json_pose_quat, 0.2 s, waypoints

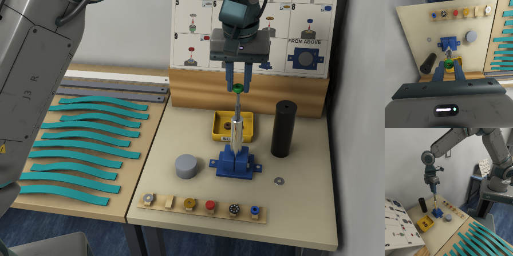R 392 -477 258, 0 0 -100, 41 91 0, 23. Base. Camera -243 -248 762, 72 -14 -68, -24 -97 -5
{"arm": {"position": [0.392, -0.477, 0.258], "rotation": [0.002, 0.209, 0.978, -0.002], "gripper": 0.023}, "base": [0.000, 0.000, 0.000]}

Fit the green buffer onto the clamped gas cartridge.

{"arm": {"position": [0.392, -0.477, 0.248], "rotation": [0.003, 0.208, 0.978, -0.003], "gripper": 0.000}}
